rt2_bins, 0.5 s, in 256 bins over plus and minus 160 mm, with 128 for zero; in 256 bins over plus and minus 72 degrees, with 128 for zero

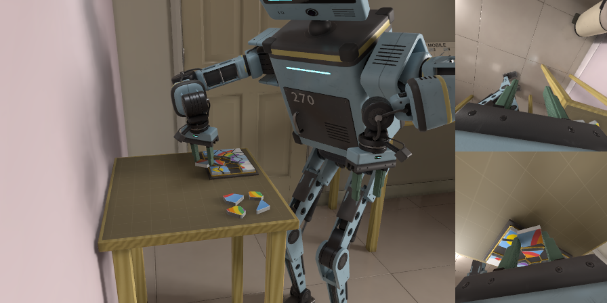R 440 -196 54, -21 -8 -97, 35 -94 1, 44. L 340 338 94, 0 0 -100, 91 -41 0, 52. Base. Camera 1185 766 542, -62 -70 -35, -75 66 -1

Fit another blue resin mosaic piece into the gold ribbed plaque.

0 73 171 122 128 128 51 164 128 128 128 128 128 128 134 128 128 128
